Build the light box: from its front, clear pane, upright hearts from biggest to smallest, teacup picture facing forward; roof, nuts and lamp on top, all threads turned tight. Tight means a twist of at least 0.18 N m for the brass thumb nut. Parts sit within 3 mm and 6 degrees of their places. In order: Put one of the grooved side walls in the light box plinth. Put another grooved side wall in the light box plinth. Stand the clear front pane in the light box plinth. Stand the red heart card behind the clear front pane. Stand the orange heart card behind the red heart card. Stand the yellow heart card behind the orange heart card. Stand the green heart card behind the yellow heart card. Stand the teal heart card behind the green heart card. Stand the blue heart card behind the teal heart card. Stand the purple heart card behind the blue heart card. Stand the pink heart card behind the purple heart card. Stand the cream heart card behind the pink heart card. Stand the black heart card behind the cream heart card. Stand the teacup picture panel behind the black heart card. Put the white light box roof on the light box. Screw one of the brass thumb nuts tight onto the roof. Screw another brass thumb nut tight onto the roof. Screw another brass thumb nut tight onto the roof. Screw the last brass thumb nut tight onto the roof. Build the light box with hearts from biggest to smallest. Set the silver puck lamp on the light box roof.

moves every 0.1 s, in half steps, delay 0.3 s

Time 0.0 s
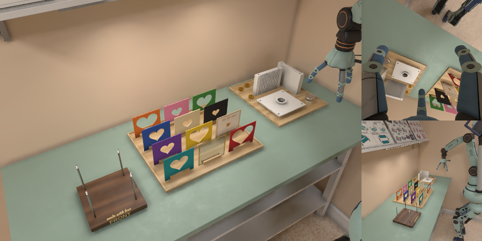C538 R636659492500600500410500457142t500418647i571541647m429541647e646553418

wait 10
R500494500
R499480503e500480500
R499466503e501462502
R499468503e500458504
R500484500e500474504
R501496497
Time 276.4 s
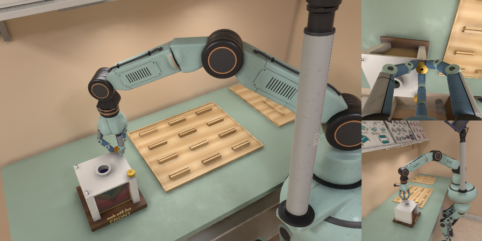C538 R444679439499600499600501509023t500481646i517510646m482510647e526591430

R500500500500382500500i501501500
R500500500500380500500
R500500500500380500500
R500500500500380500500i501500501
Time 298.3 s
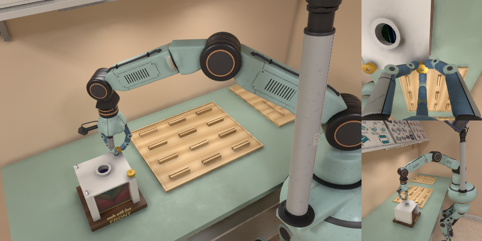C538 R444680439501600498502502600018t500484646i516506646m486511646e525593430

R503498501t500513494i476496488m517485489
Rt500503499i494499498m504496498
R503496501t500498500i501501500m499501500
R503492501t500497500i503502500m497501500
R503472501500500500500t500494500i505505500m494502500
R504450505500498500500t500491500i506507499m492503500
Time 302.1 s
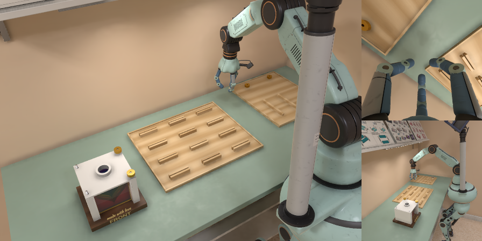C538 R552695555500600500433500426037t500474646i523513647m477513646e577585486

R572526578502464499500
R570524574502468499500
R559520561502476499500
R545516545502482499500
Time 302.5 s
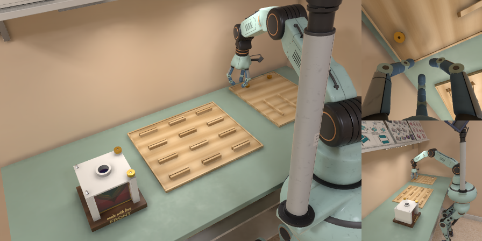C538 R568701572500600499459499409037t500474646i523513647m477513646e584598495

R522508526502490499500
hold
hold
R499500498
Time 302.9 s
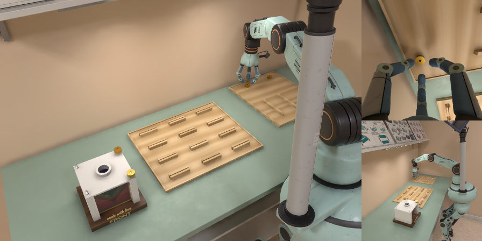C538 R579705584500600500475500403037t500474646i523513647m477513646e591615502

hold
hold
hold
R498516501
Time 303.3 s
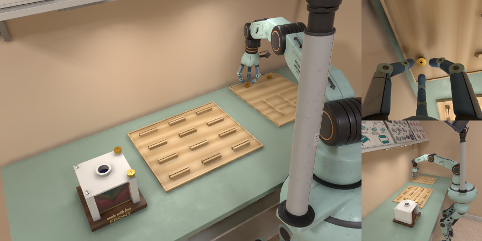C538 R580705584500600500475500403037t500474646i523513647m477513646e592616503

R498532501
R498538501
R498532501
R500520500
R500506500
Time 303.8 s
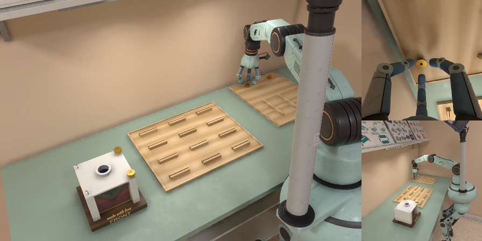C538 R579708584500600500475500403037t500474646i523513647m477513646e592619503

hold
hold
Rt500505500i495497500m504498500
hold
Ri495497500m504498500
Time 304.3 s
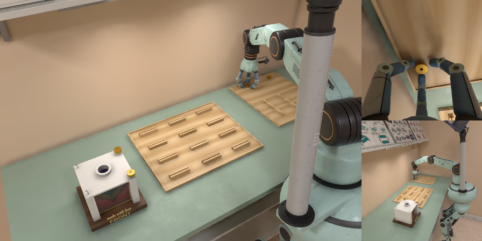C538 R579713585500600500475500403037t500474646i523513647m477513646e591622504

Rt500505500i495497500m504498500
Rt500505500i495497500m504498500
Ri495497500m504498500
Rt500499500i499499499m504498500
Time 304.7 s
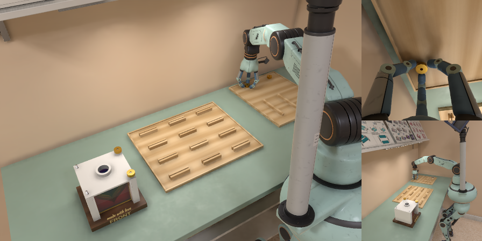C538 R579713585500600500475500403027t500478646i519511647m481511646e591622504

Rt500503498i495497497m504497498
Rt500507497i490494495m508495496
Rt500510496i488494494m510494494
Rt500508497i491495496m507496496
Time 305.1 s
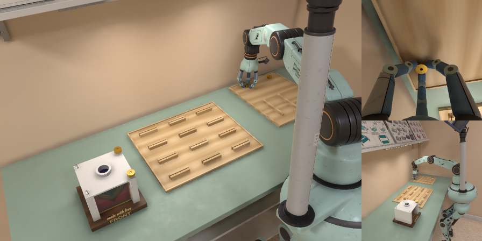C538 R579713585500600500475500403022t500480647i516509647m484510647e591621504

Rt500507497
hold
hold
R499472498
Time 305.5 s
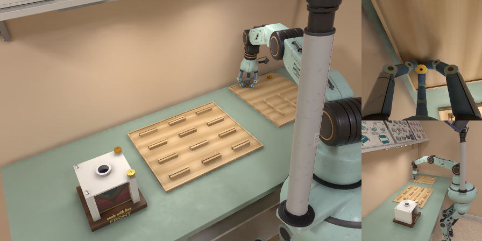C538 R579713585500600500475500403020t500482646i515509647m484509646e591622504

R496444495
R483428478500496500500
R466430461498492501500
R449436444500488500500
R442452430500486500500t500508497i491493495m509494496
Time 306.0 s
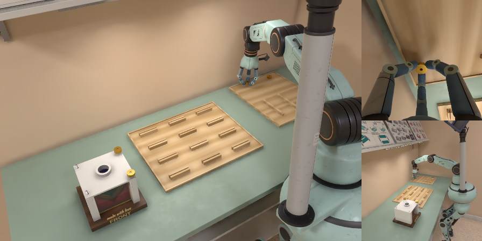C538 R579707584500600500475500403020t500482646i515509647m484509646e591617503

R435464422498484501500t500507497i492493496m508495496
R432474421497482499500t500508497i491493495m509494496
R430480419499480498500t500509496i489492494m510494495
R430484419500480500500t500510496
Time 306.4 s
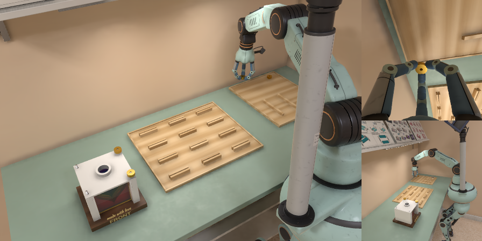C538 R569694573500600501483501401020t500482646i515509647m484509646e586596495

R431486417498478501500t500507497i492494496m506496497
R431488417498478501500t500508496i491494495m508495496
R430488419498476501500t500509496i490493494m509494495
R430488419498476501500t500508497i492494496m507495497
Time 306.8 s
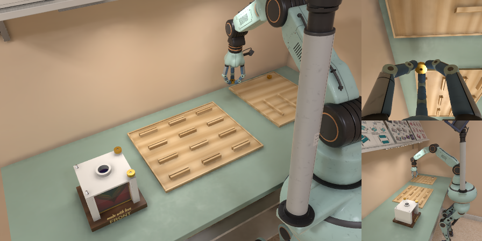C538 R554689555500600501497501400020t500482646i515508646m484509646e579582484

R429488418498476501500m508494496
R431488417498474501500t500509496i491493495
R431488417500474500500t500510496i489492495m510493495
R429488418500474500500t500509496i491493495m508494496
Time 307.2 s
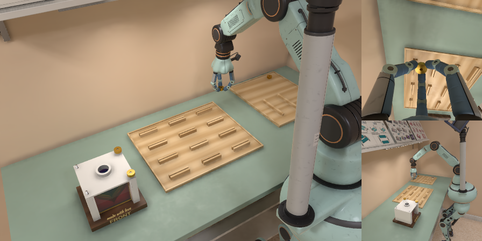C538 R539687537500600500515500401020t500482646i515508646m484509646e573574475

R431488417498474501500t500507497i493494496m506495497
R429488418498472501500
R432490419498472501500t500508497i492494496m507495497
R432490419498472501500t500507497i493494496m506495497
